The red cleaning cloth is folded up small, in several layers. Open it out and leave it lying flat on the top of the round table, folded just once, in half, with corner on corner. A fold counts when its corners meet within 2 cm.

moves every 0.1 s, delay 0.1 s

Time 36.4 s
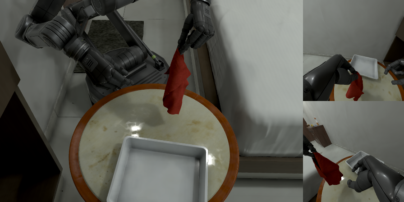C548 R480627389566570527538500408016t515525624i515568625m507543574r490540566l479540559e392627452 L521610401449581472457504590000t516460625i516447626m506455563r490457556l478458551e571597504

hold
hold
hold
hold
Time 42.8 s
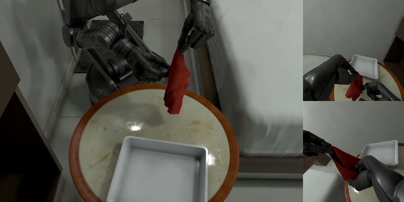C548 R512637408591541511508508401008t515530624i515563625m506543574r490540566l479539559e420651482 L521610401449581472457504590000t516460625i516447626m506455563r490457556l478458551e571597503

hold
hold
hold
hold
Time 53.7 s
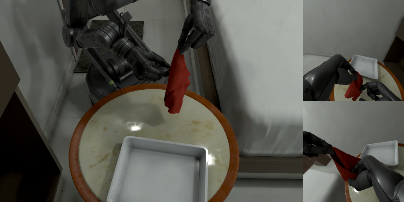C548 R512636408591541511508508401008t515530624i515563625m506543574r490541566l479539559e420651481 L521610401449581472457504590000t516460625i516447626m506455563r490457556l478458551e571597503

hold
hold
hold
hold
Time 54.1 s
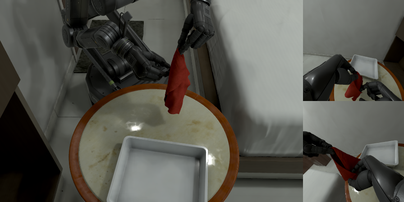C548 R512636408591541511508508401008t515530624i515563625m506543574r490541566l479539559e420651481 L521610401449581472457504590000t516460625i516447626m506455563r490457556l478458551e571597503

hold
hold
hold
R503498503t500502500i500498500
R507497504t500506498i501493498m500500499r500500499l500500499e501500497
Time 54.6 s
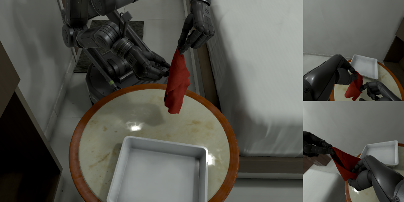C548 R512636408591541511508508401008t515530624i515563625m506543574r490541566l479539559e421651481 L521610401449581472457504590000t516460625i516447626m506455563r490457556l478458551e571597503

R509497505t500501500i500498500m500501500r500499500l500500501e499500495
R507497504t501505499i501495499m500500499r500500499l500500499e498499494
R504498504t501509498i501492498m500500497r500500497l500500498e499500497
R502498502t500499500i500501500m500500501r500500501l500500501
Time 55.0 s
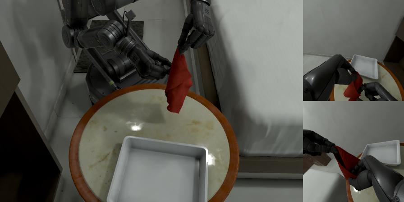C548 R515635409591541511508508401001t515535623i516558625m506544574r490540565l479539559e420650480 L521610401449581472457504590000t516460625i516447626m506455563r490457556l478458551e571597503

Rt499496501i499505501
Rt499494502i499507502m500500502r500500502l500500502
hold
Ri500501500
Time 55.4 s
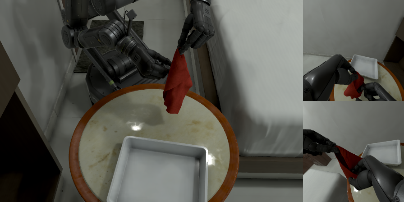C548 R515635410591541511508508401005t515533624i516561625m506544575r490540566l479539560e420650479 L521610401449581472457504590000t516460625i516447626m506455563r490457556l478458551e571597503

hold
hold
hold
hold
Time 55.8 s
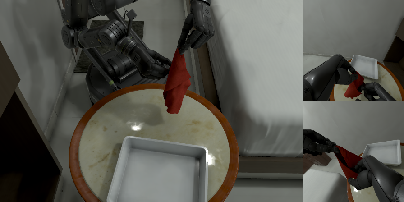C548 R515635410591541511508508401005t515532625i516561625m506544574r490540566l479539560e420650479 L521610401449581472457504590000t516460625i516447626m506455563r490457556l478458551e571597503

hold
hold
hold
hold
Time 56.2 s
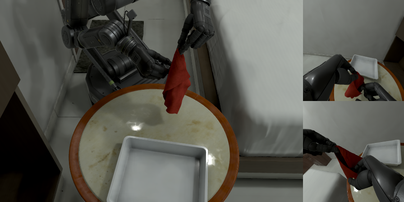C548 R515635410591541511508508401005t515532625i516561625m506544574r490540566l479539560e420650479 L521610401449581472457504590000t516460625i516447626m506455563r490457556l478458551e571597503

Rt500501500
R500499500t500506500i500497501
R500499499
R499499499t500506500i500495500
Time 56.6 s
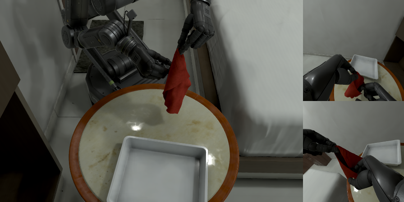C548 R515635410591541511508508401004t515534625i516561625m506544574r490540566l479539560e420650479 L521610401449581472457504590000t516460625i516447626m506455563r490457556l478458551e571597503

R499499499t500505500i501493500
R500499499t500505500i501493500
R500498498t500506500i501493499
Rt500507499i501492498
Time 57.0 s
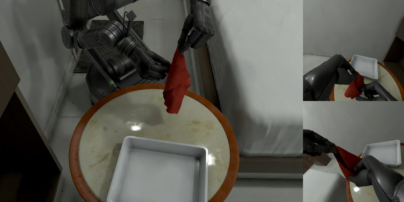C548 R515635408591541511508508401000t515540625i516555626m506543574r490540566l479539560e420650478 L521610401449581472457504590000t516460625i516447626m506455563r490457556l478458551e571597503

Rt500507499
Rt500507498
Rt501512495i502486495m500500497r500500498l500500498
Rt502518493i504481493r500500497l501500497
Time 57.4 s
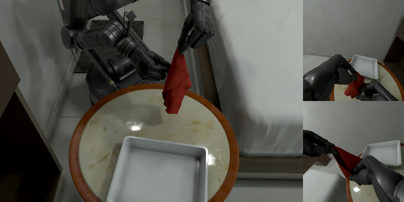C548 R515635408591541511508508401000t515540626i516555626m506543574r490540566l479539560e420650478 L521610401449581472457504590000t516460625i516447626m506455563r490457556l478458551e571597503

Rm500500497
Rm500500497r500500497l501501497
Rm500500497r500500497
Rm500500497l500500498
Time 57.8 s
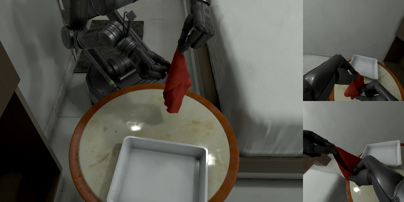C548 R515635408591541511508508401000t515540626i516553626m506544570r490540562l479540556e420650478 L521610401449581472457504590000t516460625i516447626m506455563r490457556l478458551e571597503

Rm500500497r500500497l500500498
Rm500500497l500500498
Rm500500497r500501497l500501498
Rm500500497l500501498
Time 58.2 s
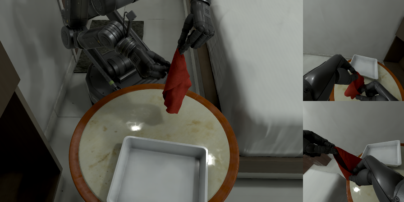C548 R515635408591541511508508401000t515540626i516553626m506544567r490540559l479540554e420650478 L521610401449581472457504590000t516460625i516447626m506455563r490457556l478458551e571597503

Rl500501498
Rm500501498r499501498
Rl500501499
Rm500501499r499501499
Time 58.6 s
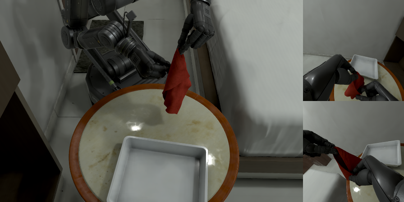C548 R515635408591541511508508401000t515540626i516553626m506544563r490541556l478541551e420650478 L521610401449581472457504590000t516460625i516447626m506455563r490457556l478458551e571597503

Rr500502499
hold
hold
hold
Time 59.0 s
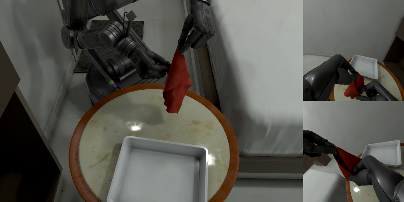C548 R515635408591541511508508401000t515540626i516553626m506545563r490543556l478542551e420650478 L521610401449581472457504590000t516460625i516447626m506455563r490457556l478458551e571597503

hold
hold
R499497501499500501500
R495488498498499507500 L502500502
R490477494497498513500 L503500504
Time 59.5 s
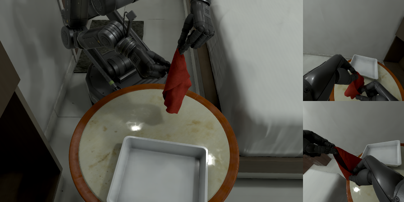C548 R515635408590541510508508401000t515540626i516553626m506545563r490543556l478542551e420650478 L521610401449581472457504590000t516460625i516447626m506455563r490457556l478458551e571597503

R488471492497497517500 L504501504
R488471492497497518500 L504501504
R490471492496496517500 L503502504499500502500
R491469491495495516500 L503503504498500503500
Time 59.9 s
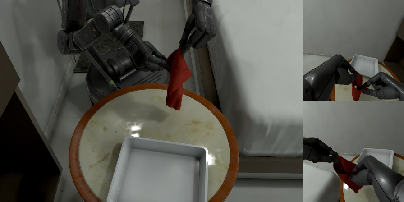C548 R510626405579560511510506401000t515540626i516553626m506545563r490543556l478542551e420646461 L522611402449582472457504590000t516460625i516447626m506455563r490457556l478458551e572597505

R493468490495494516500 L504504503498500505500
R494468490495494516500 L503503502497500506500
R495469490495494515500 L501503501497500507500
R496470491496494513500 L499502501497500507500
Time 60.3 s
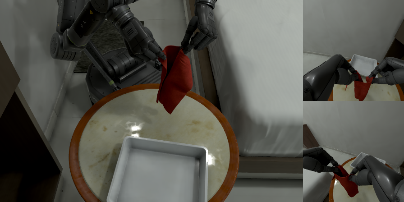C548 R506614401563577512517502401000t515540626i516553626m506545563r490543556l478542551e422635439 L523612402444577470457504590000t516460625i516447626m506455563r490457556l478458551e573601508

R497473492 L497501499497500507500
R498476492499499503500 L494500498496500508500
R499478493e499481484 L491500497496500508500
R499480493e493478484 L491499497497500507500
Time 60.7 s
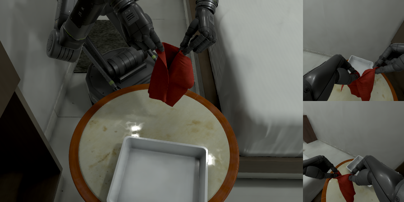C548 R504604397552585512521500402000t515540626i516553626m506545563r490543556l478542551e426625427 L522613401436570466456504590000t516460625i516447626m506455563r490457556l478458551e572606509

R499486496e493485490 L494498498498500505500
hold
hold
L501499502
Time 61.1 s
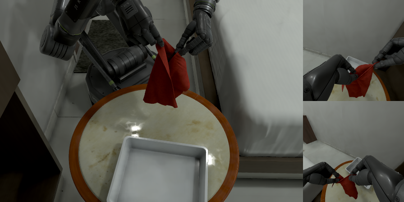C548 R504599394552585512521500402000t515540626i516553626m506545563r490543556l478542551e424618422 L519613400432564465456503590000t516460625i516447626m506455563r490457556l478458551e570608509

hold
hold
hold
hold
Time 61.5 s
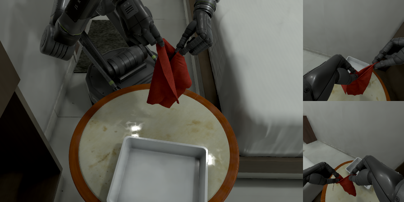C548 R504599394552585512521500402000t515540626i516553626m506545563r490543556l478542551e424619422 L519613400432564464456503590000t516460625i516447626m506455563r490457556l478458551e570608510

hold
hold
hold
hold
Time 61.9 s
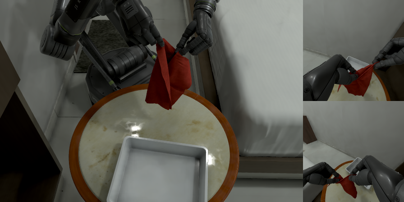C548 R504599394552585512521500402000t515540626i516553626m506545563r490543556l478542551e424619422 L519613400432564464456503590000t516460625i516447626m506455563r490457556l478458551e570608510

hold
hold
hold
hold
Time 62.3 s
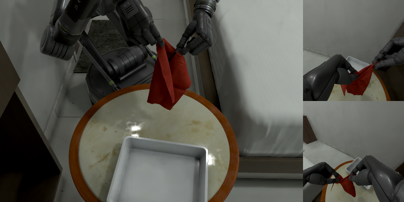C548 R504599394552585512521500402000t515540626i516553626m506545563r490543556l478542551e424619422 L519613400432564464456503590000t516460625i516447626m506455563r490457556l478458551e570608510

hold
hold
hold
Lt501485494i503514494m500500501l500500501
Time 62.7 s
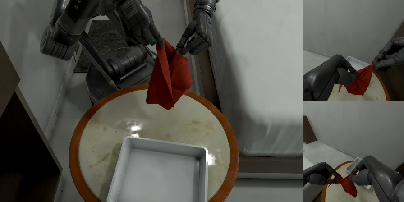C548 R504599394552585512521500402000t515540626i516553626m506545563r490543556l478542551e424619422 L519613400432564464456503590000t516460625i516447626m506455563r490457556l478458551e570608510

Lt500496497i501503498m500501505r500501502
Lt499509499i499490499m500501509r500502505l501502505
Lt498514499i497486499m500499507r500502509l501503507
Lt498515500i497485500m500499504
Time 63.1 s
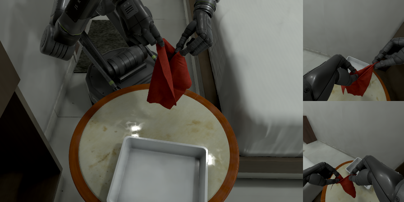C548 R504599394552585512521500402000t515540626i516553626m506545563r490543556l478542551e424619422 L519613400432564464456503590000t516463624i517443625m506456569r490459559l478459554e570608510

Lt499512500i499492500m500500502l500501504
Lt500505500i500498500r500500502
Lt500500501m500500501
R500498501 L506498504t500498500m500500501
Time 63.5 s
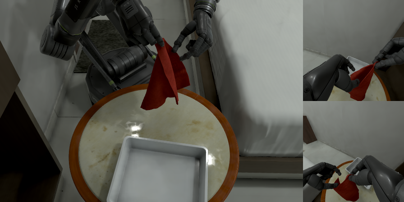C548 R504599394552585512521500402000t515540626i516553626m506545563r490543556l478542551e424619422 L519613400432564465456503590017t515476624i515432625m506456572r490460566l478461559e570608510

R499495499 L519496507
R499493498 L528500510500500501500m500501501
R499493498 L530509510499500504500t500499500m500501501
R499494498 L526520510498501507500e510513520
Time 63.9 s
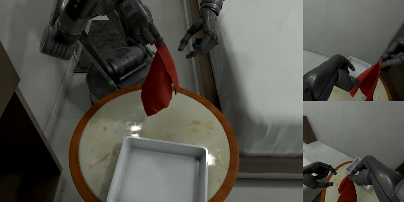C548 R504597393552585512521500402000t515540626i516553626m506545563r490543556l478542551e425617421 L527613403431563465456503590015t515474624i515432625m506456573r490460566l478461559e575609515

R498493497e495493496 L525527509497501508500e507516521
R498493497e491490495 L525529509497500508500e504516520
R498493498e490489496 L524529509498500508500
R499495499e494493497 L519523507499500507500
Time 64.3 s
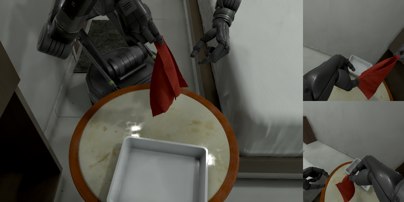C548 R503595392552585512521500402000t515540626i516553626m506545563r490543556l478542551e422614419 L538624406424554463456501590014t515474624i515433625m506457574r490460566l478461559e577616523

Re497497498 L510512504
R500498501
hold
hold
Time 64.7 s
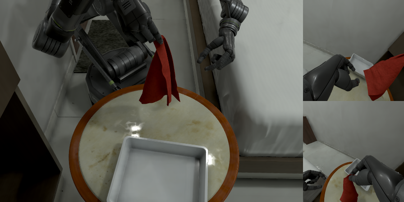C548 R503594391552585512521500402000t515540626i516553626m506545563r490543556l478542551e421613419 L541629407422550463457499590014t515474624i515433625m506457574r490460566l478461559e577618525

hold
hold
hold
hold
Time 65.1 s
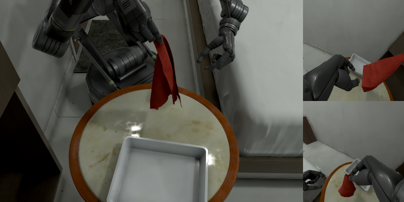C548 R503594391552585512521500402000t515540626i516553626m506545563r490543556l478542551e421613419 L541629407422550463457499590014t515474624i515433625m506457574r490460566l478461559e577618525

hold
hold
hold
hold
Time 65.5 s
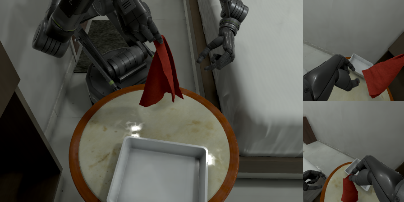C548 R503594391552585512521500402000t515540626i516553626m506545563r490543556l478542551e421613419 L541629407422550463457499590014t515474624i515433625m506457574r490460566l478461559e577618525

hold
hold
hold
hold
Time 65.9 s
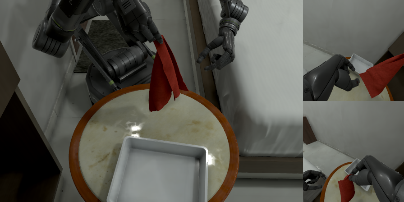C548 R503594391552585512521500402000t515540626i516553626m506545563r490543556l478542551e421613419 L541629407422550463457499590014t515474624i515433625m506457574r490460566l478461559e577618525

hold
hold
hold
hold
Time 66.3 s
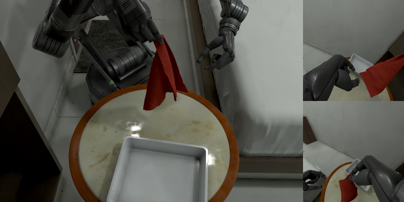C548 R503594391552585512521500402000t515540626i516553626m506545563r490543556l478542551e421613419 L541629407422550463457499590014t515474624i515433625m506457574r490460566l478461559e577618525

hold
hold
hold
hold
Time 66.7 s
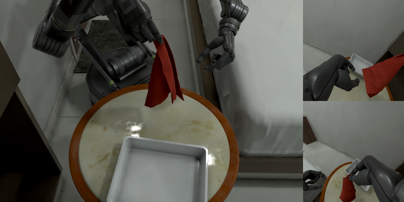C548 R503594391552585512521500402000t515540626i516553626m506545563r490543556l478542551e421613419 L541629407422550463457499590014t515474624i515433625m506457574r490460566l478461559e577618525

hold
hold
hold
hold
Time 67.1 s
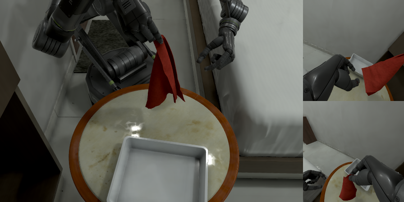C548 R503594391552585512521500402000t515540626i516553626m506545563r490543556l478542551e421613419 L541629407422550463457499590014t515474624i515433625m506457574r490460566l478461559e577618525

hold
hold
hold
hold
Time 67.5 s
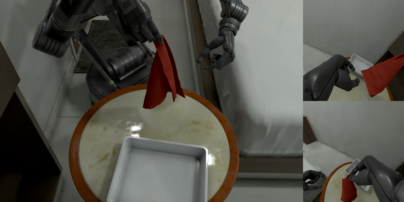C548 R503594391552585512521500402000t515540626i516553626m506545563r490543556l478542551e421613419 L541629407422550463457499590014t515474624i515433625m506457574r490460566l478461559e577618525

hold
hold
hold
hold
